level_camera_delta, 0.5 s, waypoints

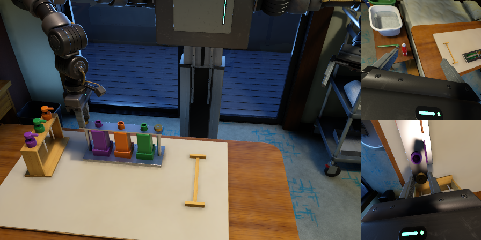R -320 661 853, 0 100 0, -9 0 -100, 34. L 468 474 759, -42 64 -64, -85 -3 53, 110. Base. Camera 820, 0 61 79, 100 -1 0

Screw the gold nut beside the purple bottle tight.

R500500501500460501484 L499499500 B500500500
